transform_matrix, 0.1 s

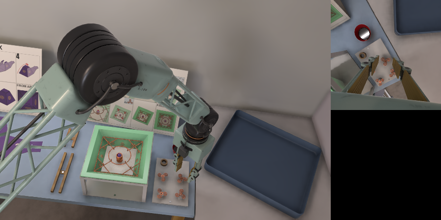R 560 -638 63, 0 0 -100, -61 -79 0, 56. Camera -108 -509 1126, 68 -2 -73, 9 -99 10
matrix: 0.789 -0.615 0.001 0.560 -0.615 -0.789 -0.001 -0.638 0.001 0.000 -1.000 0.063; gripper: 0.056

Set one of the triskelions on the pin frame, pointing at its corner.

matrix: 0.784 -0.621 0.000 0.560 -0.621 -0.784 -0.001 -0.638 0.001 0.000 -1.000 0.052
